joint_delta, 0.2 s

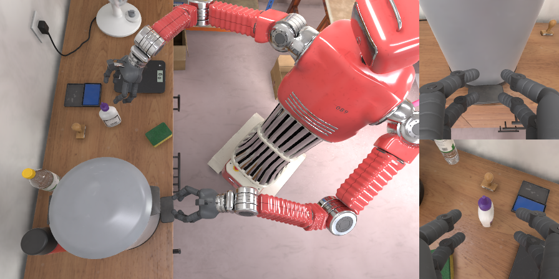R joints 19 69 3 108 -127 80 -57, 541 -564 206, 60 -21 -77, -33 -94 0, 72, tips 18 -44 147, 18 44 147, -18 44 147, -18 -44 147. L joints 61 9 -58 82 -138 51 -76, 671 -126 160, 57 -62 -54, -73 -69 2, 28, tips 18 23 147, 18 -21 146, -18 -21 146, -18 21 146. Torso joints 415. Camera 731 -63 1065, -31 -15 -94, -67 73 11

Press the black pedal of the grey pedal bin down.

R517495478490492501502501t500500501i500500500m500500500r500500500 L490462487444434488539502t500501501i500498501m500498501r500502501
